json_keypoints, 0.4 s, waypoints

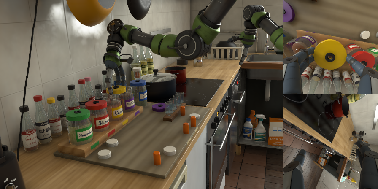R 352 -423 229, 61 -44 -65, 53 -38 76, 126, tips 0 -75 146, 12 74 147, -12 74 147. L 626 274 172, 0 0 -100, -26 96 0, 74, tips 0 45 145, 12 -46 147, -12 -46 147. Base. Camera -113 1100 460, 57 -77 -28, -81 -58 -6
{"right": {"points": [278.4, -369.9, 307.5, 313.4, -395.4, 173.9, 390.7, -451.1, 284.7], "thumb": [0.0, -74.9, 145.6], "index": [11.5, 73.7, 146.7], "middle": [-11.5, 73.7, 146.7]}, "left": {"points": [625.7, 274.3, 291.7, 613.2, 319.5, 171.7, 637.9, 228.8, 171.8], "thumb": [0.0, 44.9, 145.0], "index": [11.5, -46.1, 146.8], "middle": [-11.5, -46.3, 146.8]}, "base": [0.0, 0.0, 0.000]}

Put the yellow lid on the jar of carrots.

{"right": {"points": [277.9, -369.7, 307.6, 313.0, -395.3, 174.0, 390.3, -450.9, 284.9], "index": [11.5, 73.6, 146.7], "middle": [-11.5, 73.6, 146.8]}, "left": {"points": [646.9, 282.9, 288.9, 633.8, 320.3, 168.8, 661.3, 245.7, 169.0], "thumb": [0.0, 22.1, 142.0], "index": [11.5, -26.1, 144.9], "middle": [-11.5, -26.4, 144.9]}}
